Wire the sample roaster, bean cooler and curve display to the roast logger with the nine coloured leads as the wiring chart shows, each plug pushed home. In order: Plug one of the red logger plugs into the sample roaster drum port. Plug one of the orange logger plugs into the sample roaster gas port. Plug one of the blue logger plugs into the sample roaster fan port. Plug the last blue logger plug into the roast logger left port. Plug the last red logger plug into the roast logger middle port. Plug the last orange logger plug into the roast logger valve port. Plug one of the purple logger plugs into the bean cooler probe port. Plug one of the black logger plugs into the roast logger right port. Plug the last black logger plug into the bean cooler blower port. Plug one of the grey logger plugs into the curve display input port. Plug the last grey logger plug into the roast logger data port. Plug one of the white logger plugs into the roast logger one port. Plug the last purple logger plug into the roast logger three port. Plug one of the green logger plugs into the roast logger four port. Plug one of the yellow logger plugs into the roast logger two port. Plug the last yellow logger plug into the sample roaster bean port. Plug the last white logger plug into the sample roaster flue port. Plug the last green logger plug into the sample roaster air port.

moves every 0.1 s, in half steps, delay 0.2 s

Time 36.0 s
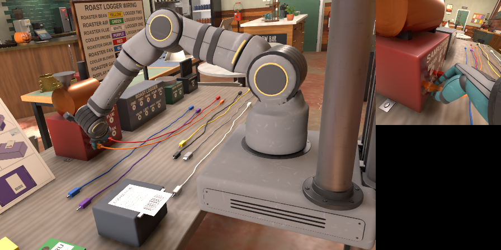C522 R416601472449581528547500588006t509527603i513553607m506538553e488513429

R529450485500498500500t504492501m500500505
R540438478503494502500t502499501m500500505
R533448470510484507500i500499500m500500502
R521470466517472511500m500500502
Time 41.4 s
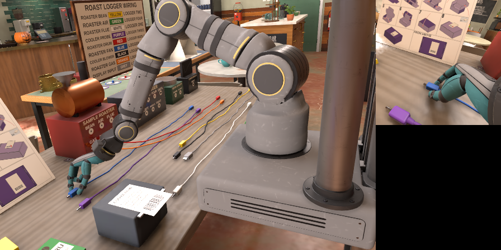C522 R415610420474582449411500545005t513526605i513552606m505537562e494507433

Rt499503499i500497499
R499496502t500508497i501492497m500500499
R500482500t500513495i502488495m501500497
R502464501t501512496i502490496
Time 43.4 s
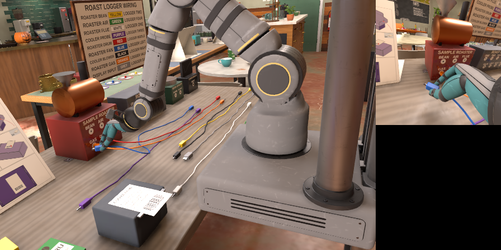C522 R429593453439578484466492594003t514528604i513550606m506538553e500490420

R532502570497548498500
R532502570495548496500
R532502570495548496500
R530502569494548495500
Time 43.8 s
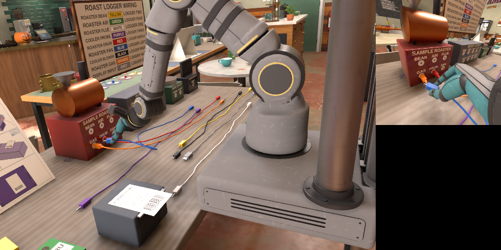C522 R435593465437578501493494600003t513528605i513549606m506538552e498491417

R529502570494548495500
R529502570494548495500
R526504571494548495500
R518508569494544495500
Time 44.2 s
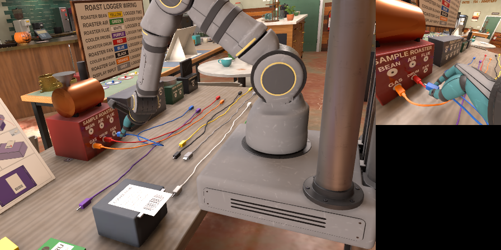C522 R440594477442580514521498598003t513528605i513549606m506538552e496493415

R493522562495534496500t501512496i502488496
R470536552497522498500t501511496i502490496
R461540538498512499500t501509497i502491497
R463534525t501510497i502489496
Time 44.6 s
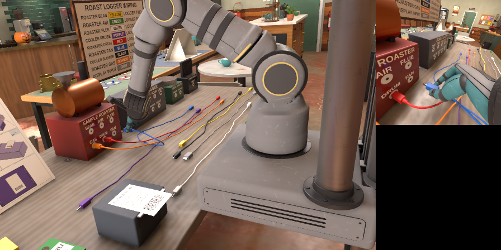C522 R440597488447582524541500591003t514528604i513549606m506538552e490500415

R476520515t501512497i502488496
Rt500511497i501489496
Rt500506498i500493498
Rm500499501
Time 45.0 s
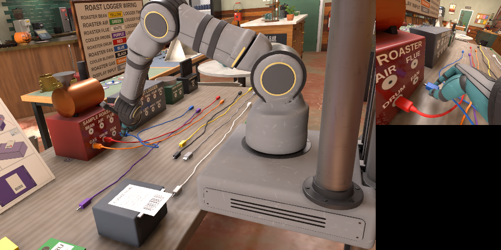C522 R435601492448582525543500590003t514528605i514549606m506538552e488506419

hold
Ri501493498m500499502
R495500504
R487500510
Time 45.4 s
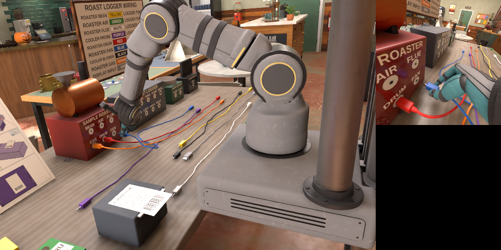C522 R435601492448582525543500590003t514527604i513550606m506537553e488506419

R480500513500498500500
R476500515
R479500514
R481500511
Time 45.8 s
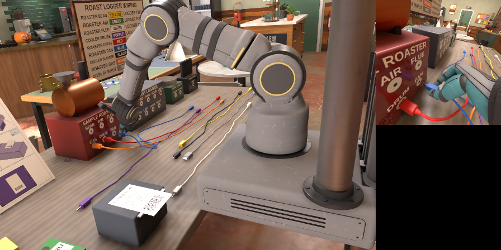C522 R433601493448582524542500591003t514527604i513550606m506537554e487508421

R487500507
hold
Rt501508498
R496500502t502509498i502491497
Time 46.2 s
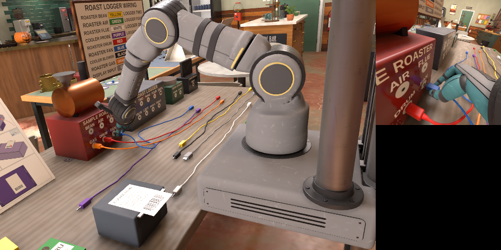C522 R430601495448582524542500591003t513527604i513550606m506537554e487509422

Rt502510497i502490496m500501499
Rt502511497i502488496
Rt503515495i502485494
R493500500t504524490i504477489
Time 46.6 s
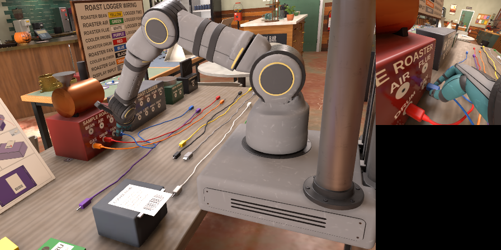C522 R430601495448582525542500591003t512528604i513549605m506538554e487509422

R490498500t505527487i506474486
R487498500t505527488
R486498499i506473486m500500499
R483500499
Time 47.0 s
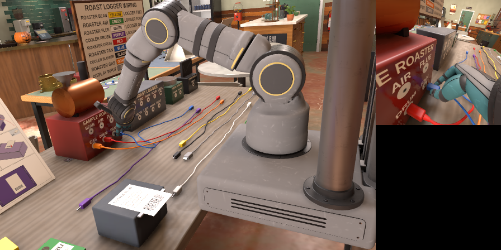C522 R430601495448582525542500591002t512529604i513549605m506538553e487509423

R482500501499498502500
R480502503
R480500503
R478500503
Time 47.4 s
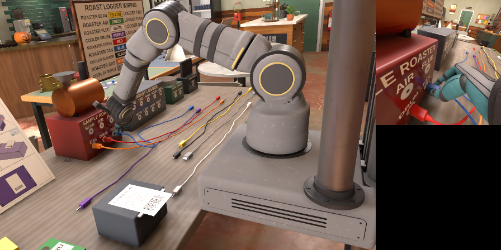C522 R429601495448582524543500590002t512529604i513549605m506538553e487510423

R479502504
R479500504
R479498504
R477500500t505526488
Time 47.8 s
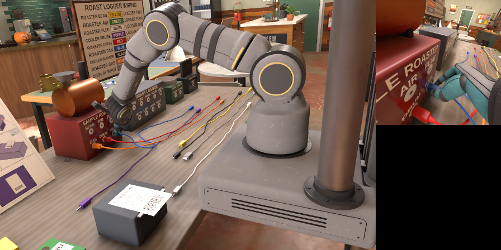C522 R428601495448582524543500590001t511530604i513550605m506538553e487511424

R478500496
R482500497
R487500497
R488500499
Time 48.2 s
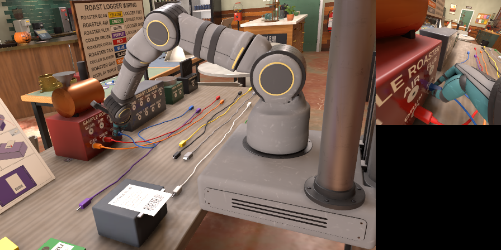C522 R427601495448582524543500590001t508531603i513551606m506538553e487511424

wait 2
R490500500t505519492i504478490
Rt502507498i502492498
R492500501t500499500i500501500
R495500504
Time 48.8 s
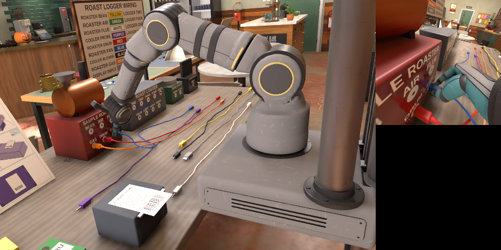C522 R427601495448582524543500590001t509530603i513551606m506538553e487511424

Rt500498500i499501499
R505498504t501497500i500501499
R511488499t501494500i500505499m500500501
R516472495t503491501i500506500m500500502
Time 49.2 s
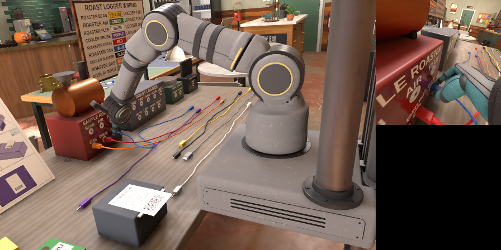C522 R427601496448582524542500591005t508528603i513554606m506538553e487511424

R527452488501500498500t503494501i500504500m500499506
R535440481501498496500m500500505
R530442470504488488500t502499500m500500505
R520454460507478480500m499500505
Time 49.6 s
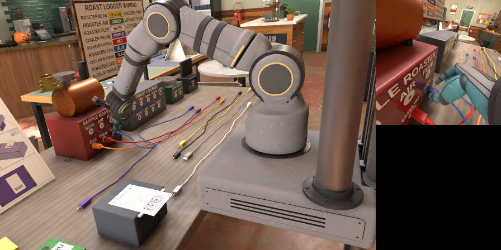C522 R430595494448582524541500591014t511521604i513559605m506537557e490504422

R507470455511470473500t501500500m499500502
R498480453510468470500m500500502
R494486452512468469500m500500501
R494488452512468469500
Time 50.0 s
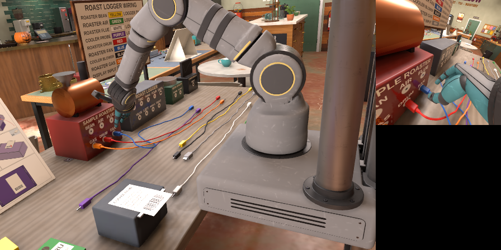C522 R433589487456587521527490596015t512520604i513559605m505537561e494497418

R494486452512466469500
R494488452512466469500
R494488452512466469500m500500501
R494488452512468469500
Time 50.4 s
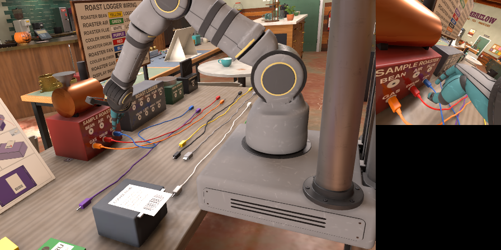C522 R432587479468593520506481598014t512521604i513559605m505537562e495494414

R494488452510468470500
R494488452510466470500
R494490452512466469500
R494488452512466469500
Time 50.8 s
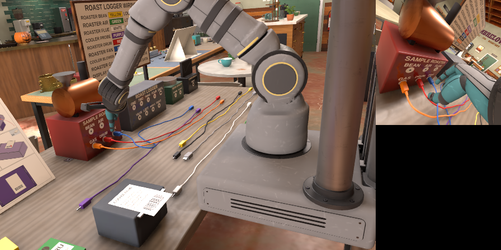C522 R431585470481596522483475595014t512521604i513559605m505537562e497491411

R494490452512468469500
R494488452510468470500
R494490452510466470500
R494488452512466469500
